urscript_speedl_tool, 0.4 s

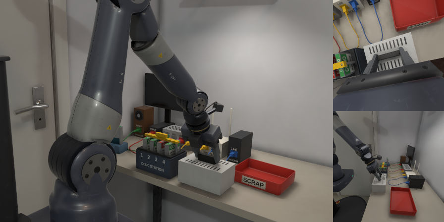R 137 358 944, 28 87 40, 81 1 -59, 59. Camera 460, 1 23 97, 100 -3 0

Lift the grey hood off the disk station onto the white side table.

speedl(in_tool([-0.011, -0.001, 0.020, -0.01, 0.00, 0.00]), a=5)
rq_move(140)
